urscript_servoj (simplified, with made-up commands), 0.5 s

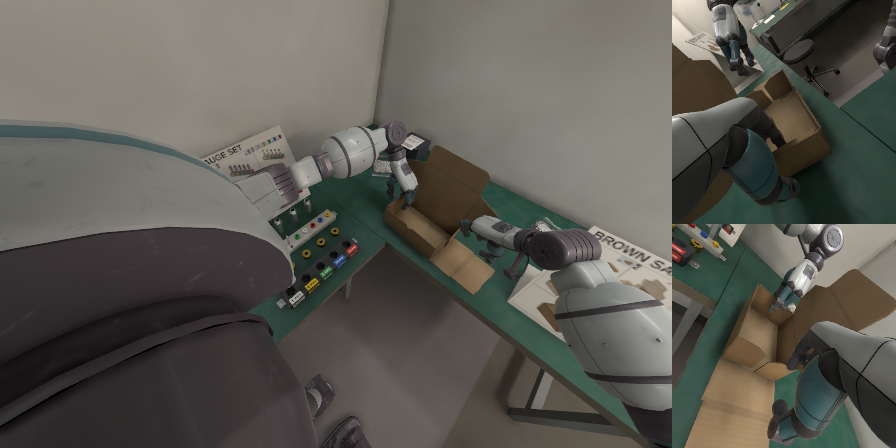R joints 59 30 -61 98 55 -53 -21, 690 52 910, 26 4 -96, 29 95 12, 32, tips 23 22 137, 24 94 138, 9 55 93. L joints 51 41 -31 72 86 -88 -82, 697 354 864, 2 1 -100, 3 100 1, 30, tips 21 -24 153, 26 -92 155, 5 -56 95. Torso joints 543. Base. Camera 108 56 1514, 40 46 -80, 75 -66 0
right: servoj([1.0296, 0.5184, -1.0567, 1.7182, 0.9568, -0.9231, -0.3644])
right: rq_move(185)
right: set_thumb([0.023, 0.022, 0.137])
right: set_index([0.024, 0.094, 0.138])
right: set_middle([0.009, 0.055, 0.093])
left: servoj([0.8848, 0.7166, -0.5411, 1.2537, 1.4929, -1.5323, -1.4356])
left: rq_move(191)
left: set_thumb([0.021, -0.024, 0.153])
left: set_index([0.026, -0.092, 0.155])
left: set_middle([0.005, -0.056, 0.095])
set_torso([0.543])
set_base([0.000, 0.000, 0.0000])

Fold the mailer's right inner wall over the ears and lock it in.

right: servoj([0.9178, 0.6102, -0.9834, 1.6180, 1.1828, -0.8191, -0.4326])
right: set_thumb([0.023, 0.022, 0.136])
right: set_index([0.024, 0.095, 0.138])
left: servoj([0.8915, 0.7043, -0.5630, 1.2346, 1.4713, -1.5360, -1.4365])
left: rq_move(186)
left: set_middle([0.007, -0.060, 0.104])
set_torso([0.542])
set_base([0.000, 0.000, -0.0001])
